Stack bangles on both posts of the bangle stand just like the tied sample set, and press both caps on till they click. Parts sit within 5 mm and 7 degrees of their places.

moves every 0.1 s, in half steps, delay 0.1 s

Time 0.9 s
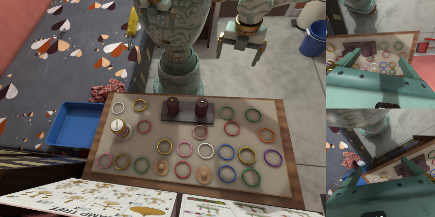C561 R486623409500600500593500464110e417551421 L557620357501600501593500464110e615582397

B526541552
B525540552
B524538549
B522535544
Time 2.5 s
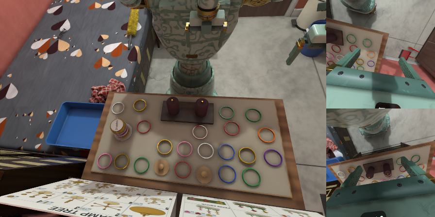C561 R525623383500600499599500487110e455551378 L606620350500600501599500488110e652582403

E465491
E432483
E402475
E388471
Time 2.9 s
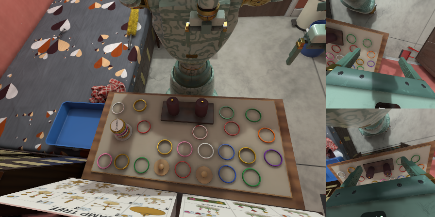C561 R525623383500600499599500487110e455551378 L606620350500600501599500488110e652582403

E394473
E419479
hold
hold
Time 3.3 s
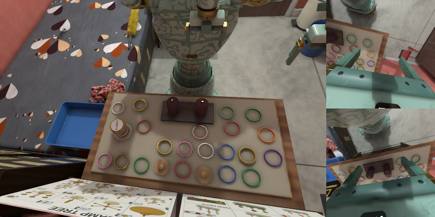C561 R525623383500600499599500487110e455551378 L606620350500600501599500488110e652582403

hold
hold
hold
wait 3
L500500500500504500500
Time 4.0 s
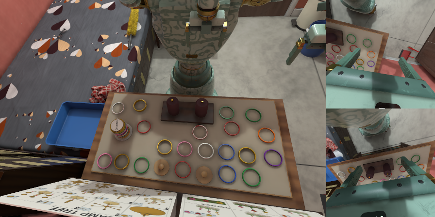C561 R525623383500600499599500487110e455551378 L606620350500600501599500488110e652582403

L498502496498512498500
L495504495496520497500
L495504491495528495500
L493506489495536495500
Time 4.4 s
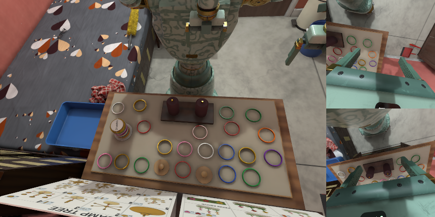C561 R525623383500600499599500487110e455551378 L606621349502600499597497475110e652582402

L490508485495546493500
L488510481493554491500
L485510478493560489500
L483512476493568489500
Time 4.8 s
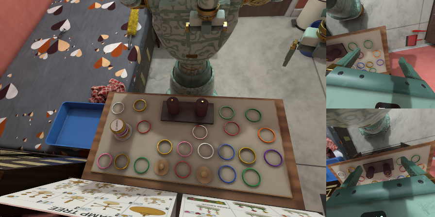C561 R525623383500600499599500487110e455551378 L603624344508599492576489436110e651581399

L479514476492576487500
L475514475492580485500
L470516471492586483500
L466516472492590481500
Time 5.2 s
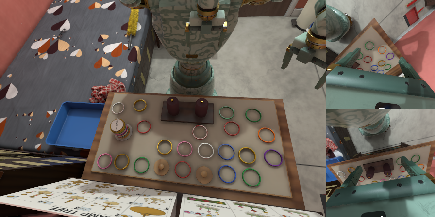C561 R525623383500600499599500487110e455551378 L597627338511598481525479405110e648581394

L462516472491592479500
L458516473491594479500
L454518473489596479500
L451516476489594477500
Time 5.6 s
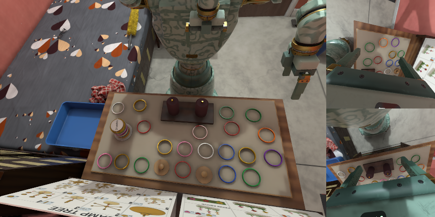C561 R525623383500600499599500487110e455551378 L590630333509595470465475410110e646582388

L449514478489592477500e491520473
Re500500500 L447514482489588477500e489526475
L450514484487584477500
L450510488485580478500
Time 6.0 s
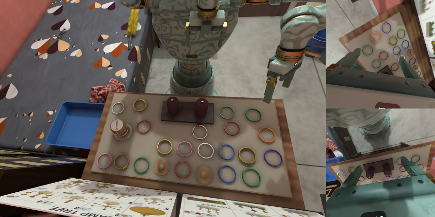C561 R525623383500600499599500487110e455551378 L579634329502591460415481452110e643586382

L453508492485574480500
L455508494486566482500e494522487
L459506495486558484500e492522487
L465504496488548485500e495520489
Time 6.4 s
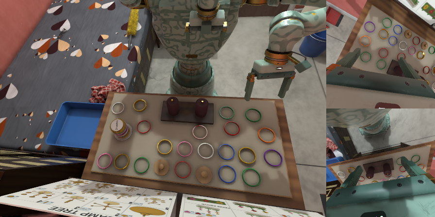C561 R525623383500600499599500487110e455551378 L569636327492587451400493504110e641590379

L469502498489540489500
L476502499491532491500
L484502500493524493500
L490500501
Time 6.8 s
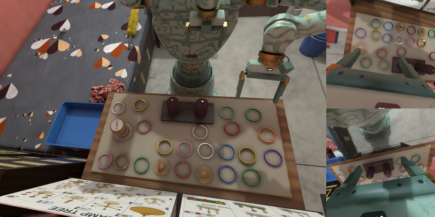C561 R525623383500600499599500487110e455551378 L564636327487585449403500524110e640593377

L496500500498504500500
hold
L502500502500500500500
L500498502
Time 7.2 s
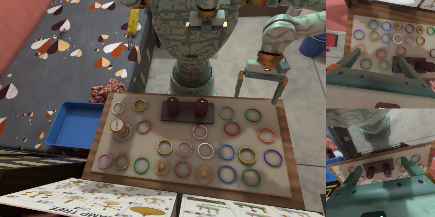C561 R525623383500600499599500487110e455551378 L564636327486585449404500526110e640593378

hold
R500500500500498500500
R498498496500494498500
R495498493498488498500
R493498489498482496500e486504500
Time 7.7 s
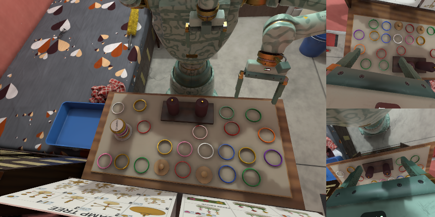C561 R524622382500600499600500492110e454552377 L564636327486585449403500526110e640593377

R490496485496476497500e480504498
R487496479495470495500e473508497
R485496474493462495500e467512496
R480496470491456495500e461514497
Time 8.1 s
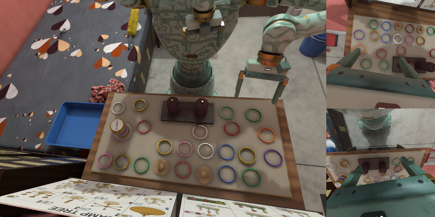C561 R522622378504600496599496514110e449553377 L564636327486585449403500526110e640593377

R478496466489452495500e459516497
R473496463487448496500e451522496
R469498462485442496500e451526498
R465500458483438496500e444528501
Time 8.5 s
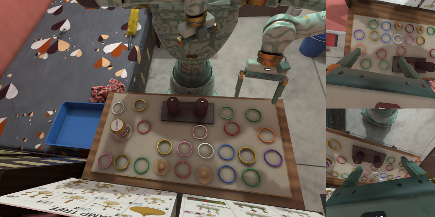C561 R516621371510599491586496550110e439558376 L564636327486585449403500526110e640593377

R462502456482436498500e444526505
R458502455478434503500e446530505
R454504455476432505500e442536507
R448506456475430507500e441534513
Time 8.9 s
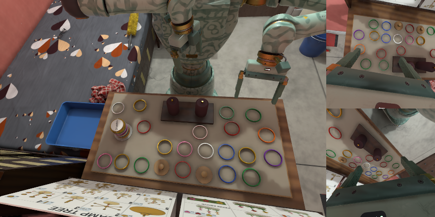C561 R508622361516597483553506584110e427565377 L564636327486585449403500526110e640593377

R444508455473430509500e438536518
R442508457471430514500e442536519
R439512461470430518500e442536523
R435512464470430520500e443534527
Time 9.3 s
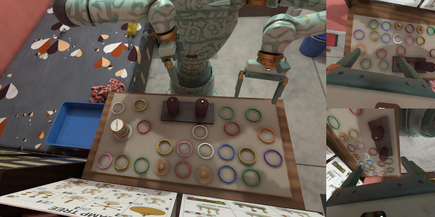C561 R495624352519594473504527596110e414573381 L564636327486585449403500526110e640593377

R433516466471432524500e445538531
R432516468471436526500e450538532
R432516474473438529500e452536534
R431518478476440531500e454532538
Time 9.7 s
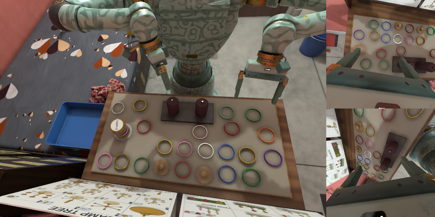C561 R481628345518591463454541579110e403581388 L564636327486585449403500526110e640593377

R431518480476442533500e459532539
R432518484478446533500e461530541
R434516488480450535500
R439516494482452534500
